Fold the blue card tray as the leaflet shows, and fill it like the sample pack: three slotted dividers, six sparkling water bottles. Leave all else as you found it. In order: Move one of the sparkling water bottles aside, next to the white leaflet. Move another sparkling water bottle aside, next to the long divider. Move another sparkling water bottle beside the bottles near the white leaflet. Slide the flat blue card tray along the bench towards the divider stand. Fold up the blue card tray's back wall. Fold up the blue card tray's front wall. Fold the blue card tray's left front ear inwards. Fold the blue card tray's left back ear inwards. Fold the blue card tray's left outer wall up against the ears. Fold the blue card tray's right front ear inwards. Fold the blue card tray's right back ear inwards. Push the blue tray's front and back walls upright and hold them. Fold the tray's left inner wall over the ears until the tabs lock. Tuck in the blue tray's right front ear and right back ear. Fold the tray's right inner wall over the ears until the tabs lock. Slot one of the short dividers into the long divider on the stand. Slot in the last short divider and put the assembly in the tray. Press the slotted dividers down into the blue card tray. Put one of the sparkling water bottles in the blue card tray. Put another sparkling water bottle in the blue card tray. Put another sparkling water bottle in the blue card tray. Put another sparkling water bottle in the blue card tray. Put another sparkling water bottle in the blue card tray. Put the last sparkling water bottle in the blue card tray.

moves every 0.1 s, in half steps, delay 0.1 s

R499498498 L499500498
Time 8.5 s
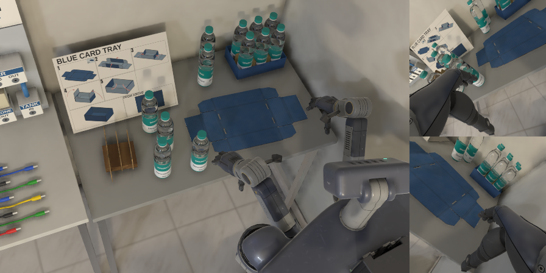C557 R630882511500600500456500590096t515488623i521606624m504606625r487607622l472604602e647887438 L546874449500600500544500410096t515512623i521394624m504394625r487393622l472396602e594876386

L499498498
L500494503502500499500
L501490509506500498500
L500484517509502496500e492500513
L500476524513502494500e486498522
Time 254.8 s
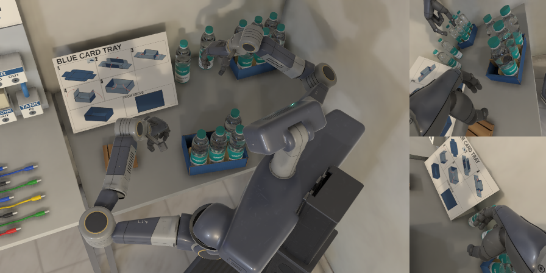C557 R530848543500600500420501561042t515518625i524575626m506575625r490540566l479539560e620835520 L483865473500600500443500418042t515482625i524425626m507425626r490460566l478461560e448821378

R451496583501534502500e438472527
R451496583503534500500e436472523
R450496582503532500500e431474520
R452496581503532500500e424470517
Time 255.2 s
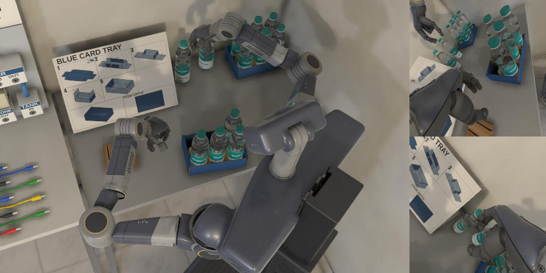C557 R518847562500600499438501579042t515518625i524575626m506575625r490540566l479539560e607829525 L483865473500600500443500418042t515482625i524425626m507425626r490460566l478461560e448821378

R455496576503532500500
R461494567501528502500
R471496550501520502500
R481496533503514500500
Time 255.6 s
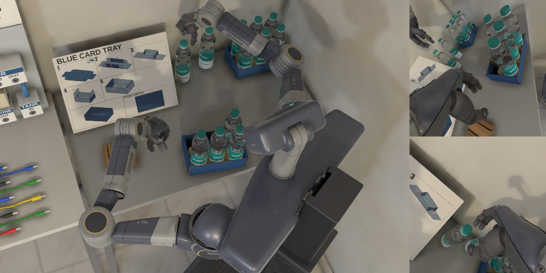C557 R509847578500600499457501590042t515518625i524575626m506575625r490540566l479539560e591823528 L483865473500600500443500418042t515482625i524425626m507425626r490460566l478461560e448821378

R490496514
R498498501
hold
hold
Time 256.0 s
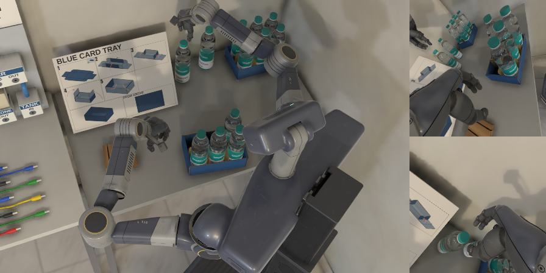C557 R507847582500600500461500592042t515518625i524575626m506575625r490540566l479539560e586821528 L483865473500600500443500418042t515482625i524425626m507425626r490460566l478461560e448821378

R496514498
R492532499
R490548500
R493554500e494524499
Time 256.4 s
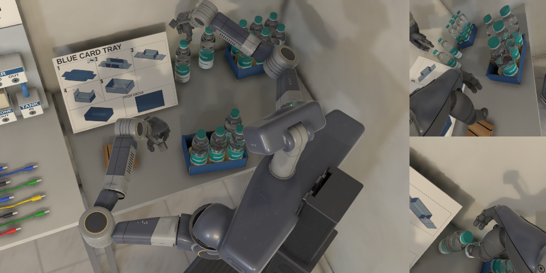C557 R505852582500600500461500592042t515518625i524575626m506575625r490540566l479539560e586824528 L483865473500600500443500418042t515482625i524425626m507425626r490460566l478461560e448821378

R496548498e499520498
R500534497e499518498
R500516497e499510498
R500504497
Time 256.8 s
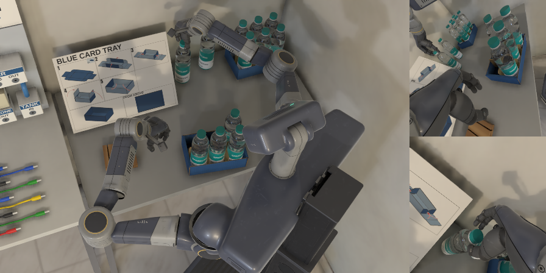C557 R505861582500600500461500592042t515518625i524575626m506575625r490540566l479539560e586829527 L483865473500600500443500418042t515482625i524425626m507425626r490460566l478461560e448821378

hold
Rt500505500i500495500m500496500
Rt500506500m500495500
Rt500506500i500494500m500495500
Rt500505500i500494500m500495500
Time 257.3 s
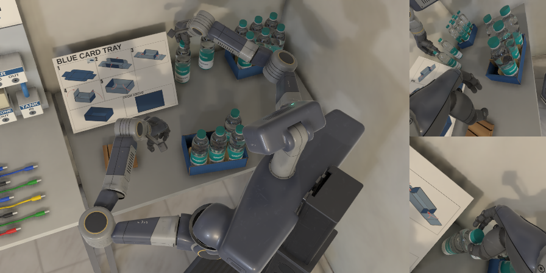C557 R504862582500600500461500592035t515522625i524571626m506572625r490540566l479539560e586829527 L483865473500600500443500418042t515482625i524425626m507425626r490460566l478461560e448821378

Rt500500499i500494500m500495500
Ri500494500m500495500
Rt500498500i500494500m500495500
Ri500494500m500495500
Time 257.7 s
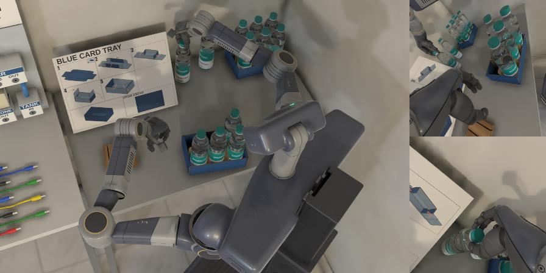C557 R504862582500600500461500592027t515523624i524565626m506566625r490540566l479539560e586829527 L483865473500600500443500418042t515482625i524425626m507425626r490460566l478461560e448821378

Ri500494500m500495500
Ri499499500m500494500
Rt500507499i499497499m500498499
Rt501516497i498494497m500496497r500500498l500500498
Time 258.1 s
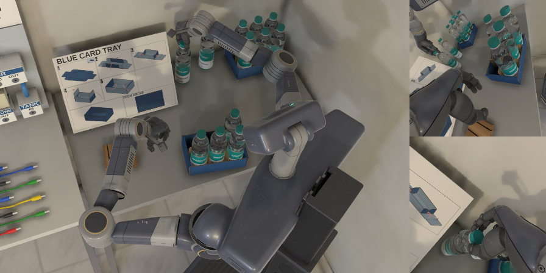C557 R504861582500600500461500592025t515520625i524560626m506561626r490540566l479539560e586829527 L483865473500600500443500418042t515482625i524425626m507425626r490460566l478461560e448821378

Rt501519496i499492497m500494496r500500497l501500497
Rt501517496r500500497
Rt501517496i499491497m500492497r500500497l501501497
Ri498490497r500500497
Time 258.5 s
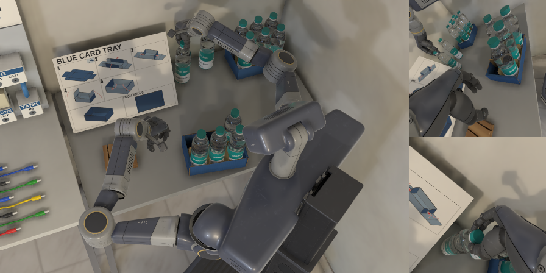C557 R504862582500600500461500592023t515523625i524560626m506562625r490540563l479539557e586829527 L483865473500600500443500418042t515482625i524425626m507425626r490460566l478461560e448821378

Rr500500497l500500498
Rr500500497l500500498
hold
Rt501518496m499491497r500501497l500501498
R503496498l500501498
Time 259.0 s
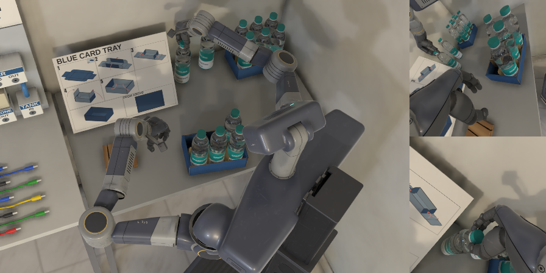C557 R504862582500600500461500592023t515523625i524560626m506562625r490540559l479540554e586829527 L483865473500600500443500418042t515482625i524425626m507425626r490460566l478461560e448821378

R503482498t502519495
R503466493m500491496r500501499l500501499
R509452471500492500500t502521494i498489496m500490495l500501499
R520446445500482500500t502522494m500489495r500501499
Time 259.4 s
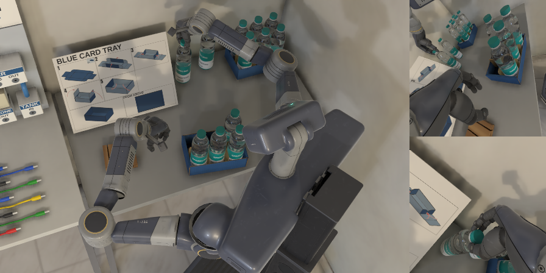C557 R505859582500600500461500592023t515523625i524560626m506562626r490541557l478541552e586828527 L483865473500600500443500418042t515482625i524425626m507425626r490460566l478461560e448821378

R528452422500474500500r500501499e550496499
R532464406500468500500e558502496
R527470400500466500500e550506494
R522472399499466498500e537510493
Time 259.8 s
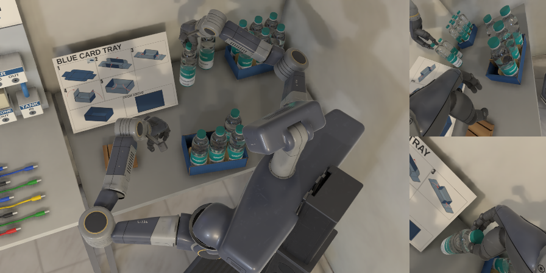C557 R510850566500600501444499583022t515523625i525559626m506562626r490542556l478542551e597827527 L483865473500600500443500418042t515482625i524425626m507425626r490460566l478461560e448821378

R513474398499466498500e528504495
R508474397497468500500e522500497
R505474396497468500500e509500499
R504472394500466500500e500500500
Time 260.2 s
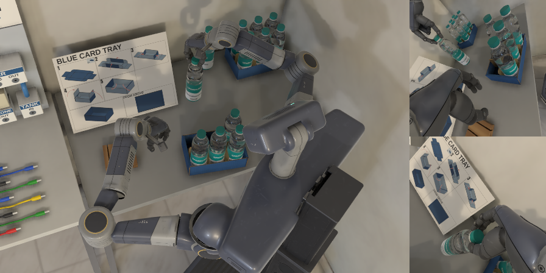C557 R514845545500600501425500567022t515523625i525559626m506562626r490542556l478542551e605828526 L483865473500600500443500418042t515482625i524425626m507425626r490460566l478461560e448821378

R504474394500466500500e498496501
R502474396497466500500e495494503
R502476396497466500500e483496504
R499482395499466498500e480494507
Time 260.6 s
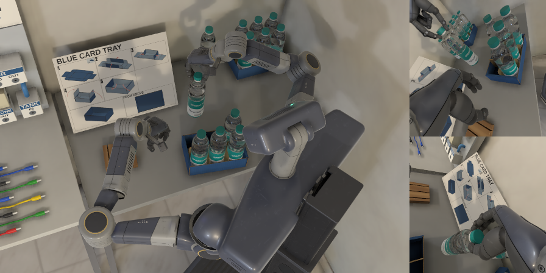C557 R516840522500600501411500545022t515523625i525559626m506562626r490542556l478542551e605828526 L483865473500600500443500418042t515482625i524425626m507425626r490460566l478461560e448821378

R498490401499470498500e476496507
R498494411498472501500e473496504
R499496432498478501500
R499498454500486500500
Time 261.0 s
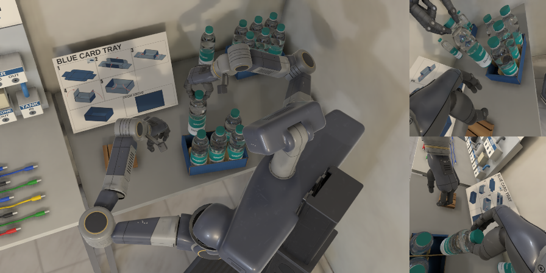C557 R516838501500600501403500523022t515523625i525559626m506562626r490542556l478542551e601827527 L483865473500600500443500418042t515482625i524425626m507425626r490460566l478461560e448821378

R500498476
hold
R502496499497500500500
hold
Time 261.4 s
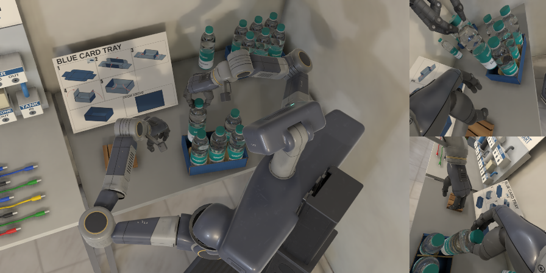C557 R516838495500600501401500517022t515523625i525559626m506562626r490542556l478542551e598826527 L483865473500600500443500418042t515482625i524425626m507425626r490460566l478461560e448821378

R502494499500500500500
R500496497
R498508497
R497520495
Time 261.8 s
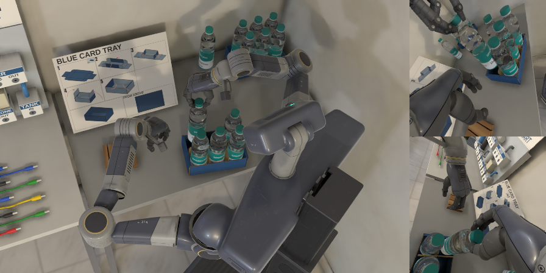C557 R516838495500600500401500517022t515523625i525559626m506562626r490542556l478542551e598827527 L483865473500600500443500418042t515482625i524425626m507425626r490460566l478461560e448821378

R498528497t503522494
R500534497
R503544498
R505552497e516538488
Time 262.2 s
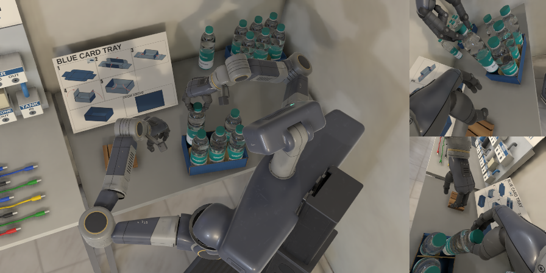C557 R515845495500600500401500517022t515523625i525559626m506562626r490542556l478542551e599832526 L483865473500600500443500418042t515482625i524425626m507425626r490460566l478461560e448821378

R505552497e522536489
R503544498e520532491
R503532498e513524491
R500522497e505518494
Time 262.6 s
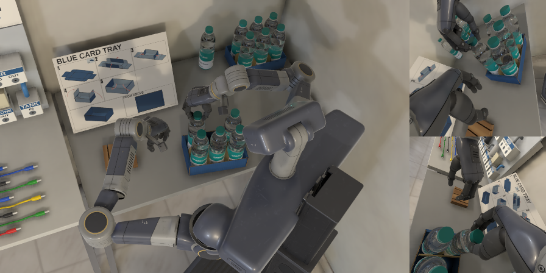C557 R516856495500600500401500517022t516523625i525559626m506562626r490542556l478542551e604840524 L483865473500600500443500418042t515482625i524425626m507425626r490460566l478461560e448821378

R500510497e500510497
hold
hold
hold
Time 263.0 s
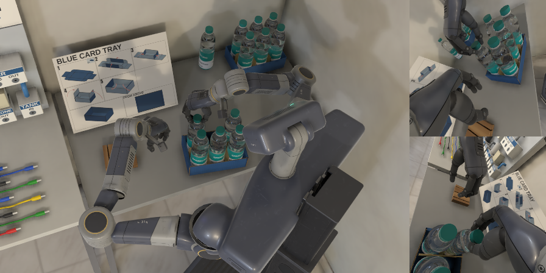C557 R516861495500600500401500517022t516523625i525559626m506562626r490542556l478542551e605843523 L483865473500600500443500418042t515482625i524425626m507425626r490460566l478461560e448821378

hold
R500498497t501511498i498494499m500494498
Rt499500500i500499500m500499500
Rt500499500i500501500m500501500
Rt500498500i500503500m500503500
Rt500497499i500504499m500504499
Rt500494499i500512499m500510499r500499502l500499501
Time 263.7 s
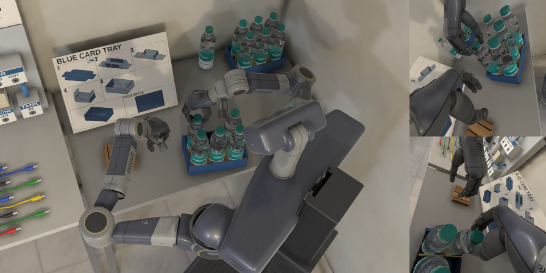C557 R516861495500600500401500517028t515520625i525562626m507564626r490542556l478542551e605842523 L483865473500600500443500418042t515482625i524425626m507425626r490460566l478461560e448821378

Rt500494500i500513500m500511500r500497503l501497503
Rt500498500i499510500m500508500r500498506l501498505
Rt500503500
Rr500500503l500500502
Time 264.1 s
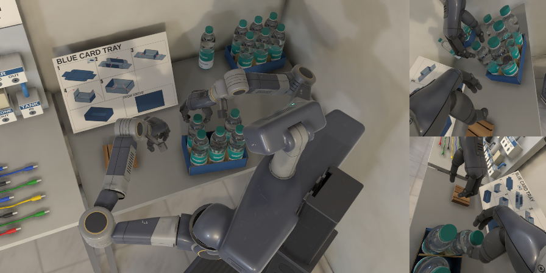C557 R516860495500600500401500517045t515514624i525574626m507574626r490540560l479539554e605842523 L483865473500600500443500418042t515482625i524425626m507425626r490460566l478461560e448821378

Rr500500502l500500502
Rr500500502
R502490499r500500502l500500502
R502474499r500500502
R502456503500502500500r500500502l500500502
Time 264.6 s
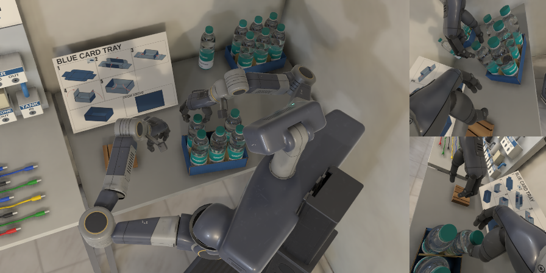C557 R516860495500600500401500517042t515518624i524575625m507575625r490540564l478539557e605842523 L483865473500600500443500418042t515482625i524425626m507425626r490460566l478461560e448821378

R504440517500508500500e489456512
R508446539500516500500e504460509
R513470567500526500500e520482501
R516490584500534500500l501500500e528494495
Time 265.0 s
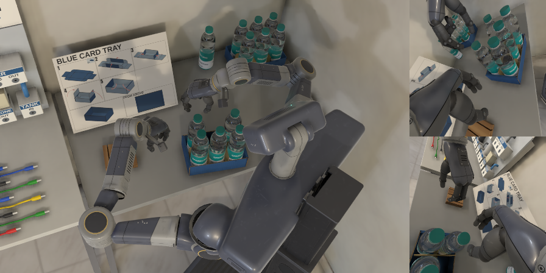C557 R516849499500600500403500523042t515518624i524575625m507575625r490540566l478539559e604834525 L483865473500600500443500418042t515482625i524425626m507425626r490460566l478461560e448821378

R516498589500536500500e527496493
R515498587502536499500
R517498586503536500500
R517498586501534502500
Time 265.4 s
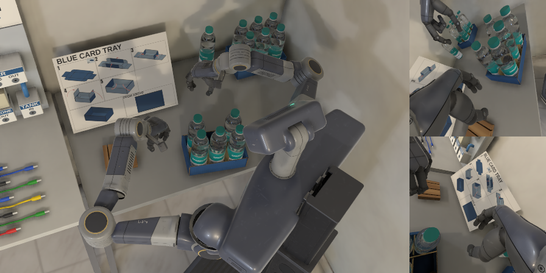C557 R519848519500600499412501548042t515518624i524575625m507575625r490540566l479539559e609833524 L483865473500600500443500418042t515482625i524425626m507425626r490460566l478461560e448821378

R515498587500534500500e507490500
R515496587502536499500e502484503
R517496586502536499500e498484504
R516496584503536500500
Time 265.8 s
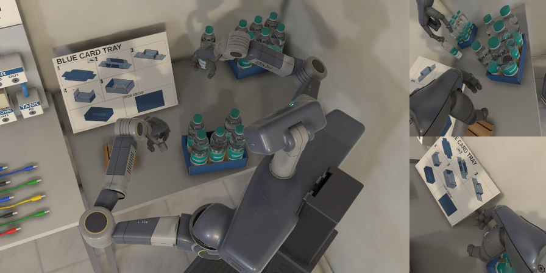C557 R522847539500600499429500570042t515518624i524575625m507575625r490540566l479539559e612831524 L483865473500600500443500418042t515482625i524425626m507425626r490460566l478461560e448821378

R514496586503534500500
R514496586500534500500
R514498586500536500500e479484508
R516498584503536500500e479480508
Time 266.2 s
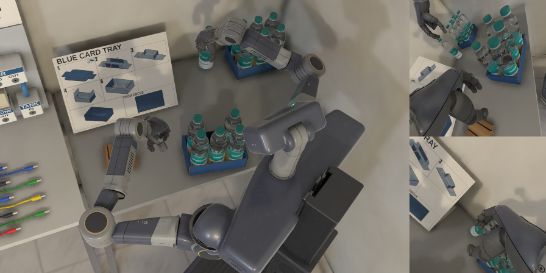C557 R525847559500600499450501587042t515518624i524575625m507575625r490540566l479539559e609829525 L483865473500600500443500418042t515482625i524425626m507425626r490460566l478461560e448821378

R516496584503536500500e476482507
R517496586502534499500e467480509
R515496587502534499500e460476509
R513496584503534500500
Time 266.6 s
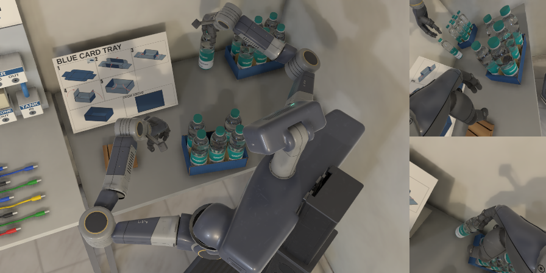C557 R528847577500600499473501596042t515518624i524575625m507575625r490540566l479539559e604824527 L483865473500600500443500418042t515482625i524425626m507425626r490460566l478461560e448821378

R512496580503534500500
R512496565500528500500
R509496547500520500500
R505496528503512500500
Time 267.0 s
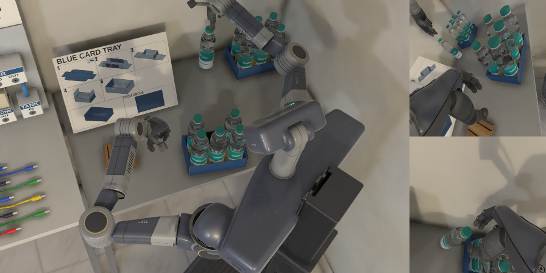C557 R531847598500600499501501600042t515518624i524575625m507575625r490540566l479539559e593820528 L483865473500600500443500418042t515482625i524425626m507425626r490460566l478461560e448821378

hold
hold
hold
hold
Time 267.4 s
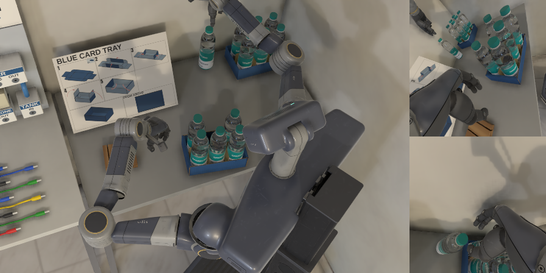C557 R532846602500600500506500600042t515518624i524575625m507575625r490540566l479539559e590819528 L483865473500600500443500418042t515482625i524425626m507425626r490460566l478461560e448821378

R495516496
R490534497
R489546495
R492552496
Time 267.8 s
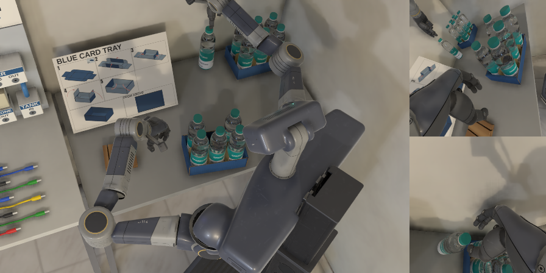C557 R531850602500600500506500600042t515518624i524575625m507575625r490540566l479539559e590821528 L483865473500600500443500418042t515482625i524425626m507425626r490460566l478461560e448821378

R495548496e497522500
R499534496e500512500
R502516496
hold
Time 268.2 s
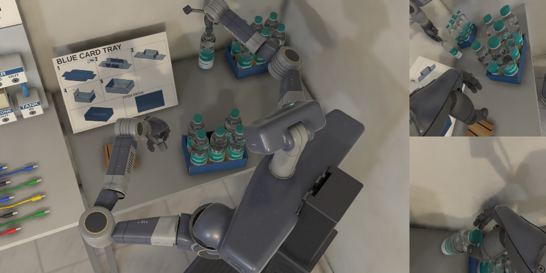C557 R529861601500600500506500600042t515518624i524575625m507575625r490540566l479539559e590826528 L483865473500600500443500418042t515482625i524425626m507425626r490460566l478461560e448821378

hold
R500498497t500504500i500496500m500496500
Ri500495500m500495500
Rt500504500i500495500m500495500
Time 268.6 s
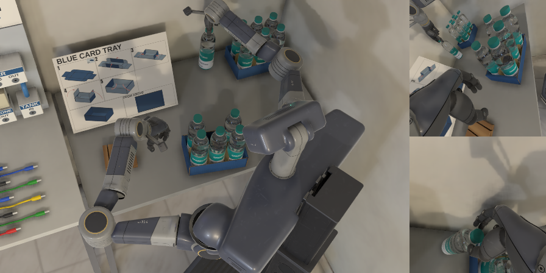C557 R530862601500600500506500600038t515520624i524573625m507573625r490540566l479539559e591826528 L483865473500600500443500418042t515482625i524425626m507425626r490460566l478461560e448821378

Rt500504500i500495500m500495500
Ri500495500m500495500
Rt500499500i500495500m500495500
Ri500495500m500495500
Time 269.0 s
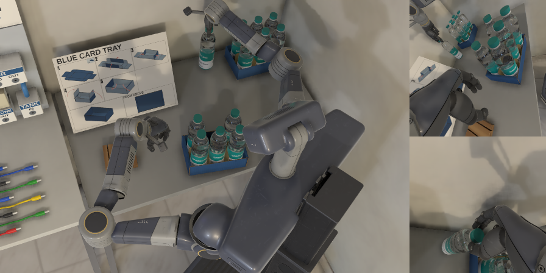C557 R530862601500600500506500600028t515523624i524567625m507567625r490540566l479539559e591826528 L483865473500600500443500418042t515482625i524425626m507425626r490460566l478461560e448821378

Ri500495500m500495500
Ri500495500m500499500
Ri500494500
Rt500505499i499498499m500497499
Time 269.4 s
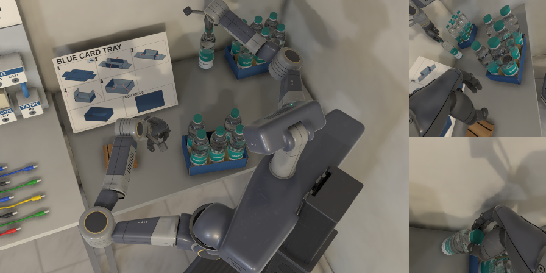C557 R530862601500600500506500600027t515521624i524562626m507563626r490540566l479539559e591826528 L483865473500600500443500418042t515482625i524425626m507425626r490460566l478461560e448821378

Rt501513498i499496498m499494498r500501498l500500498
Rt501519496i498493497m499491497r500500497
Rt501515497i499493498m500493497l501500497
Rm500493497r500500497
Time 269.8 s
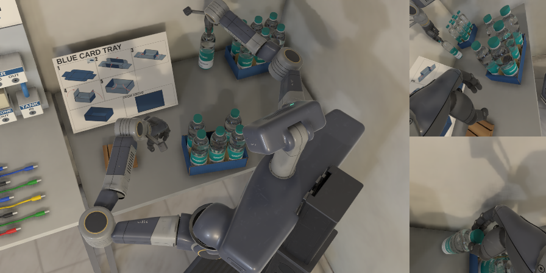C557 R530862601500600500506500600023t515523624i524561625m506562625r491540564l479539558e591826528 L483865473500600500443500418042t515482625i524425626m507425626r490460566l478461560e448821378

Rt501513497r500500497l501500498
Rl500500498
Rr499500497l500500498
hold
Rr500501497l500501498
R500494497
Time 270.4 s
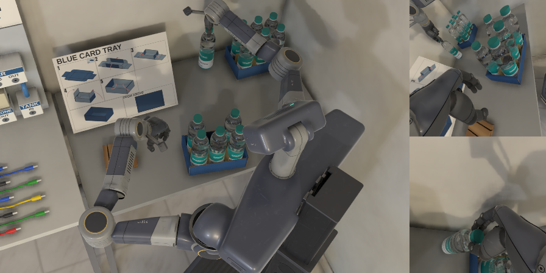C557 R530862601500600500506500600023t515523624i524561625m506562625r490540560l479539554e591826528 L483865473500600500443500418042t515482625i524425626m507425626r490460566l478461560e448821378

R500480497
R501464492r499501498l500501499
R502454464500492500500t501516496i498492497m500492497
R504454436500482500500t501518496i498491497r500501499l500501499
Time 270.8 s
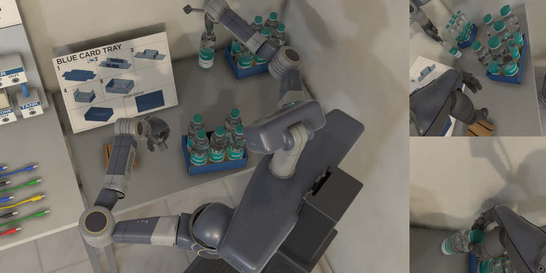C557 R530859601500600500506500600023t515523624i524561625m506562625r490541557l479540552e590825528 L483865473500600500443500418042t515482625i524425626m507425626r490460566l478461560e448821378

R505460413500476500500t501520495i498490497m499491496r500502499l500501499
R505470399500472500500e557508491
R501478394500470500500m499490496e552508490
R500480392500468500500e542508490
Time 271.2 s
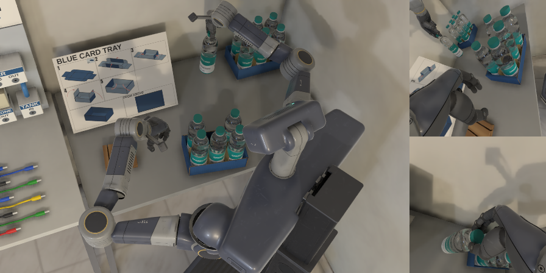C557 R531851584500600500489500599023t515524624i523561626m506562625r490543556l478542551e602826527 L483865473500600500443500418042t515482625i524425626m507425626r490460566l478461560e448821378

R500478392498468501500e536512489
R500478392497470500500e530508491
R500478392499470498500e524504493
R500478392500468500500e517502493
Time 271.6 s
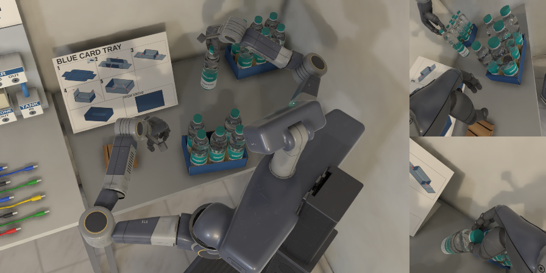C557 R531848561500600500466500594023t515524624i523561626m506562626r490543556l478542551e612828524 L483865473500600500443500418042t515482625i524425626m507425626r490460566l478461560e448821378

R499478395498468501500e511502495
R501478394497470500500e506498498
R500478392497470500500e498496501
R498478394498468501500e498490501
